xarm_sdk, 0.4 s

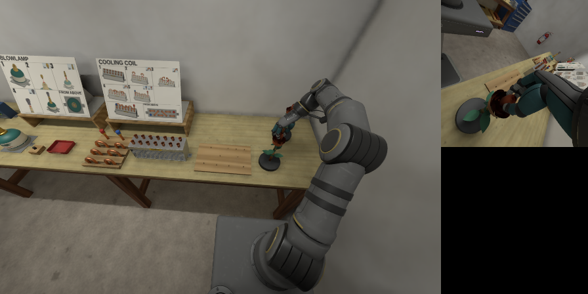R 492 -54 218, 0 -1 -100, -29 96 -1, 14, tips 12 23 105, 20 50 106, 5 50 105. Camera 14 164 731, 61 5 -79, 8 -100 0
arm.set_servo_cartesian([491.8, -54.4, 217.7, -179.6, -0.2, -163.1])
arm.set_gripper_position(152)
arm.move_thumb(12.2, 23.3, 104.6)
arm.move_index(20.3, 50.3, 106.1)
arm.move_middle(4.7, 50.2, 105.1)

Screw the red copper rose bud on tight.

arm.set_servo_cartesian([492.2, -54.9, 218.2, -179.7, 0.2, -219.1])
arm.set_gripper_position(1)
arm.move_thumb(13.2, 35.3, 101.6)
arm.move_index(19.4, 43.5, 103.2)
arm.move_middle(4.7, 46.2, 103.1)
